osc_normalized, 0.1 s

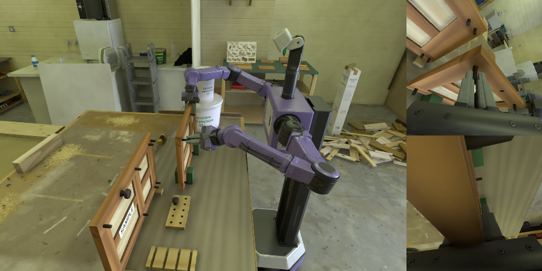R 554 11 284, 0 38 -93, -100 0 0, 28. L 508 330 319, 87 -35 -35, 0 -71 71, 9. Base. Camera 363 1205 866, 9 -86 -51, -100 -10 0

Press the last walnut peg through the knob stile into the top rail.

[0.000, 0.000, 0.000, 0.000, 0.000, 0.000, 0.61, 0.024, -0.003, 0.002, 0.000, 0.000, 0.000, 1.00, 0.000, 0.000, 0.000]
